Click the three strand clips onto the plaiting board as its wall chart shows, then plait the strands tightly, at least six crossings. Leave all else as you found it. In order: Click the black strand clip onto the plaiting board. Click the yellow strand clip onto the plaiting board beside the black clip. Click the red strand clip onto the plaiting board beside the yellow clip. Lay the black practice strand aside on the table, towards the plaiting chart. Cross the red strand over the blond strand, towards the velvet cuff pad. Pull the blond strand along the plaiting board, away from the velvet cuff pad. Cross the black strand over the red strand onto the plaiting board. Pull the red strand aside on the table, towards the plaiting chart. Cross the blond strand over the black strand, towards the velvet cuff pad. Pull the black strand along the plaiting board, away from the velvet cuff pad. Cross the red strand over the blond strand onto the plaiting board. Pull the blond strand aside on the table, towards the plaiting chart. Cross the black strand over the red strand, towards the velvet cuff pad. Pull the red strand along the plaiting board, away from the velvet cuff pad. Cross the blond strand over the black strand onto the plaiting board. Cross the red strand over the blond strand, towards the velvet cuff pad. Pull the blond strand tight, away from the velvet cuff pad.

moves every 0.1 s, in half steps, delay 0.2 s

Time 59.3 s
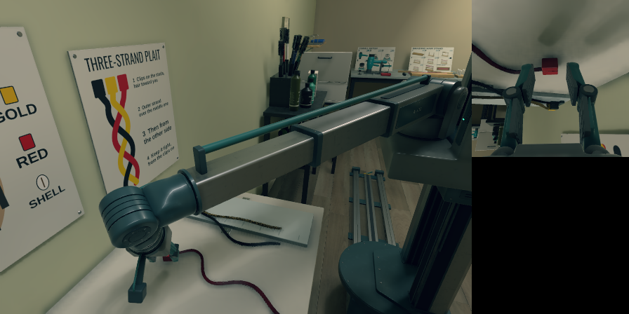C526 R457617359499586550400500499038e478567345

R501508504
hold
R500502500500500500462
R500502500
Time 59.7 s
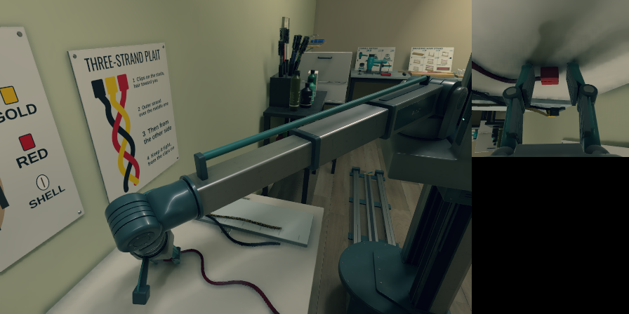C526 R457621362499586550400499499038e478571347

hold
hold
hold
hold
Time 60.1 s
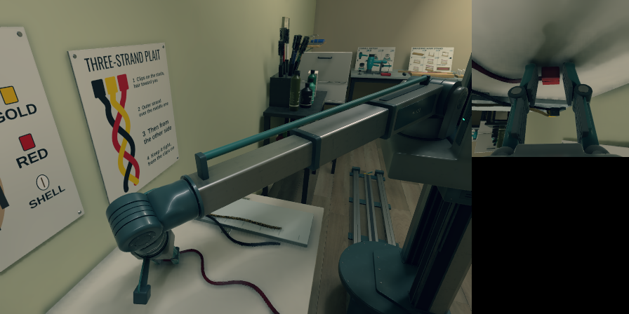C526 R457621362499586550400499499023e478571347

hold
hold
R500488500
R504470499498500499500
R515436498496502499500
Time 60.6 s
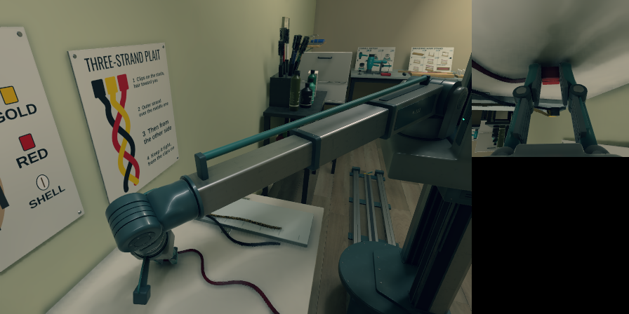C526 R457621362499586550400500499021e478571347

R533406494492502500500
R561378489483504502500
R588362486472506503500
R609350485466508506500
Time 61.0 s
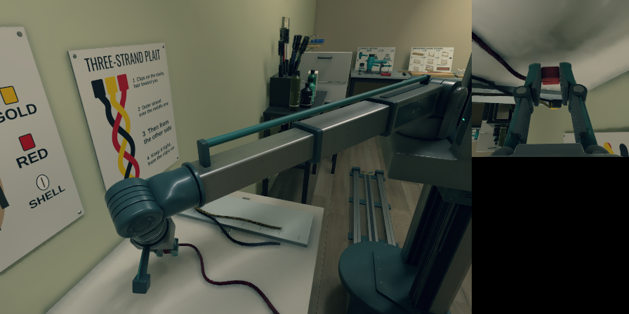C526 R459613361500587548400500500021e480562348

R619346486462508505500
R622346484462508505500
R622346484462508505500
R620346482461508506500
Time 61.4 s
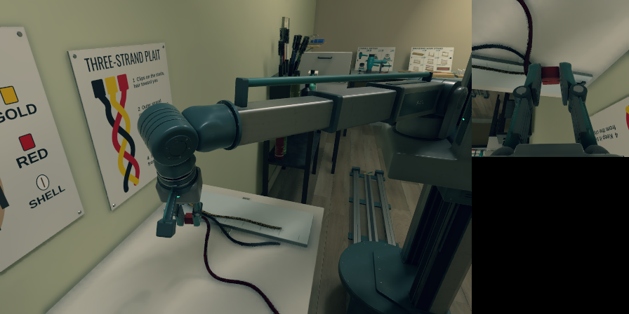C526 R476588359498595532400497504021e497536355

R620346484461508506500
R623348488461508508500
R624354499463508509500
R631368522463508509500
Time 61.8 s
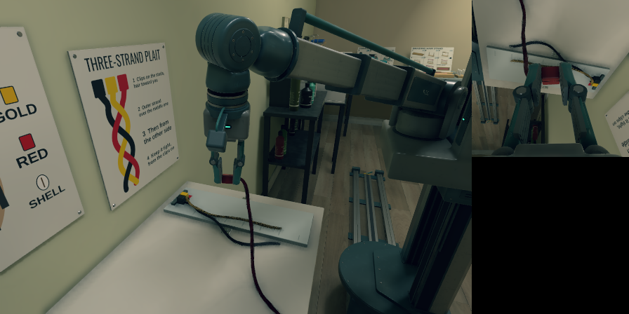C526 R497561356496600509401495509021e519511365

R633388547463508507500
R630418579466506506500
R626446605470506505500
R619470622474506504500
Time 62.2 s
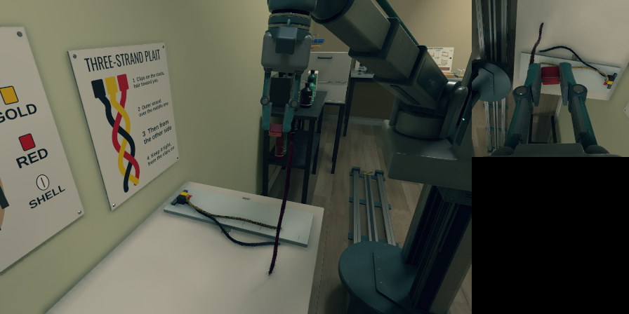C526 R519537359490599487402492516021e543491380

R611486630478504505500
R601502628481504503500
R588518616483504504500
R551550581487502501500
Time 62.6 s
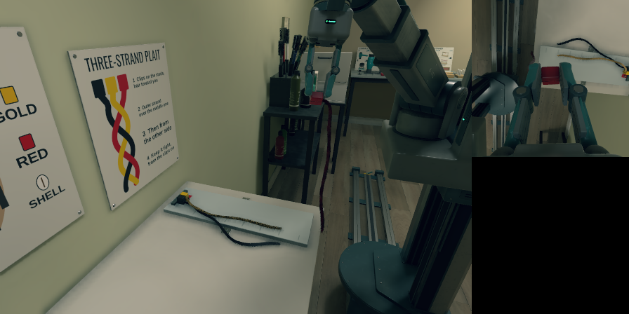C526 R540529378486595471402492520021e566489407

R510580548491502502500
R458604533485502500500
R421610535474506504500
R388606548461508506500
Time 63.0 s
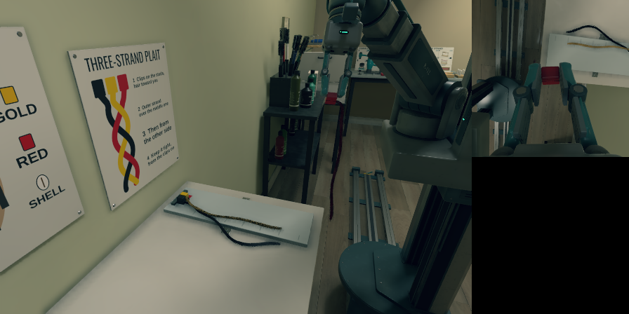C526 R551536394484591462403493522021e578498426

R368602555452510508500
R358600560449512512500
R354600561449512512500
R356600562456512511500
